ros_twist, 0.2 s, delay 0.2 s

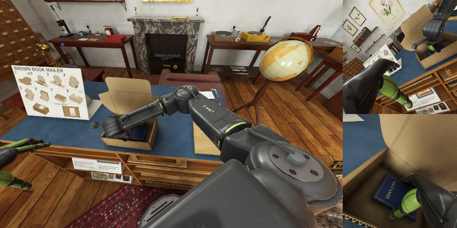R 506 -42 857, 2 0 -100, 77 -63 2, 95, tips 15 -8 124, 21 101 126, 4 102 126, -13 102 122, -27 96 106. L 411 250 1032, 30 -16 -94, -81 49 -34, 96, tips 15 12 123, 21 -106 124, 4 -106 126, -13 -107 121, -28 -104 102. Base. Head -31 47. Camera 86 -35 1393, 58 -36 -73, -52 -85 0

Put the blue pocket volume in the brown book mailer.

right_twist: {linear: {x: 0.001, y: -0.001, z: 0.156}, angular: {x: 0.00, y: 0.00, z: 0.00}}
right_gripper: {position: 0.094}
right_thumb: {thumb_x: 0.000, thumb_y: 0.000, thumb_z: 0.000}
right_index: {index_x: -0.005, index_y: 0.005, index_z: -0.001}
right_middle: {middle_x: 0.000, middle_y: 0.000, middle_z: 0.000}
right_ring: {ring_x: 0.000, ring_y: 0.000, ring_z: 0.000}
right_little: {little_x: 0.000, little_y: 0.000, little_z: 0.000}
left_twist: {linear: {x: 0.000, y: 0.000, z: 0.000}, angular: {x: 0.00, y: 0.00, z: 0.00}}
left_gripper: {position: 0.096}
left_thumb: {thumb_x: 0.000, thumb_y: 0.000, thumb_z: 0.000}
left_index: {index_x: 0.000, index_y: 0.000, index_z: 0.000}
left_middle: {middle_x: 0.000, middle_y: 0.000, middle_z: 0.000}
left_ring: {ring_x: 0.000, ring_y: 0.000, ring_z: 0.000}
left_little: {little_x: 0.000, little_y: 0.000, little_z: 0.000}
cmd_vel: {linear: {x: 0.000, y: 0.000}, angular: {z: 0.00}}
head: {pan: 0.00, tilt: 0.00}
